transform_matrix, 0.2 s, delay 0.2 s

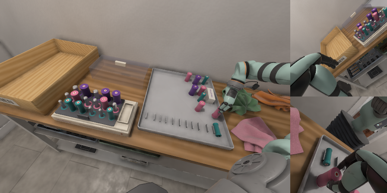R 289 -563 877, 0 0 -100, -47 88 0, 16, tips 13 19 104, 13 57 105, 6 37 58. L 439 430 1095, 0 0 -100, -87 50 0, 81, tips 13 10 103, 18 -89 104, 3 -90 105. Base. Head -27 37. Camera 176 -41 1298, 58 -36 -73, -44 -89 9
right matrix: -0.881 -0.473 0.000 0.289 -0.473 0.881 0.001 -0.563 -0.001 0.001 -1.000 0.877; gripper: 0.016; thumb: 0.013 0.019 0.104; index: 0.013 0.057 0.105; middle: 0.006 0.037 0.058
left matrix: -0.497 -0.868 0.002 0.439 -0.868 0.497 0.001 0.430 -0.002 -0.001 -1.000 1.095; gripper: 0.081; thumb: 0.013 0.010 0.103; index: 0.018 -0.089 0.104; middle: 0.003 -0.090 0.105
base: 0.000 0.000 0.000
head: -0.472 0.642

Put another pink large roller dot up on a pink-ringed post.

right matrix: -0.881 -0.473 -0.001 0.294 -0.473 0.881 0.002 -0.551 0.000 0.002 -1.000 0.958; gripper: 0.001; thumb: 0.013 0.025 0.103; index: 0.014 0.052 0.104; middle: 0.006 0.037 0.055
left matrix: -0.497 -0.868 0.002 0.438 -0.868 0.497 -0.001 0.430 0.000 -0.002 -1.000 1.095
